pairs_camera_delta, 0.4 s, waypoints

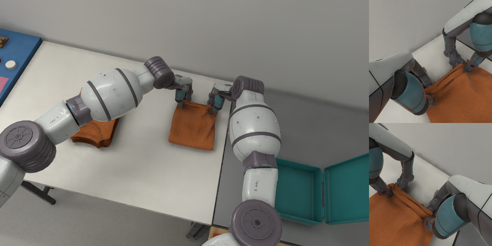R 114 -57 1136, -30 64 71, -6 -75 66, 6, tips 22 48 150, 30 73 153, 6 75 152. L -3 -80 1138, 6 71 70, -44 65 -62, 5, tips 23 -49 150, 30 -72 152, 6 -76 153. Base. Camera 986, 7 -47 -88

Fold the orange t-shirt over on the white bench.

R: position x=+0 y=+5 z=-1 rotation rx=-0.1 ry=+0.0 rz=+0.0 grip=-6 thumb thumb_x=+0 thumb_y=+8 thumb_z=-1 index index_x=+0 index_y=-6 index_z=-1 middle middle_x=+0 middle_y=-4 middle_z=+1 | L: position x=-2 y=+5 z=-2 rotation rx=-0.2 ry=+0.1 rz=+0.0 grip=-3 thumb thumb_x=-1 thumb_y=-1 thumb_z=+0 index index_x=+0 index_y=+1 index_z=+0 middle middle_x=+0 middle_y=+1 middle_z=+0 | base forward=+0 left=+0 turn_left=+0.0
